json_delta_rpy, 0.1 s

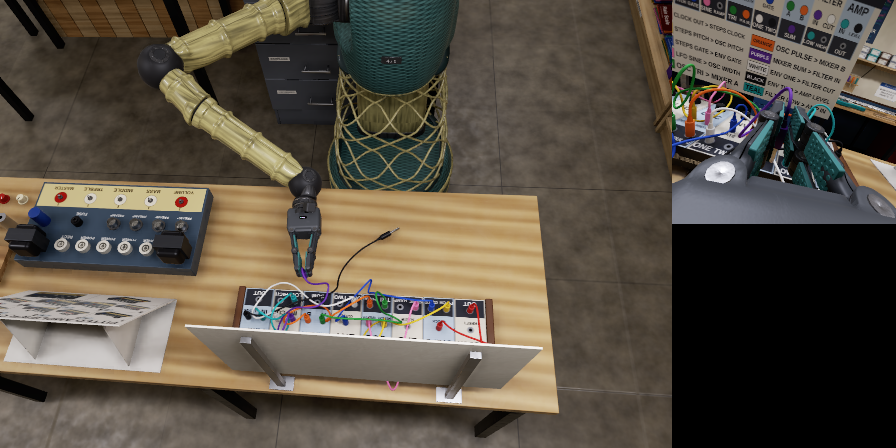R 896 -184 992, 100 9 -2, 9 -100 0, 12. Base. Camera 1381 20 2160, -46 -10 -88, -9 99 -7

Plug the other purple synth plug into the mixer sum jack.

{"arm": {"position": {"x": 10.1, "y": 6.1, "z": 0.1}, "grip": 0.00}}
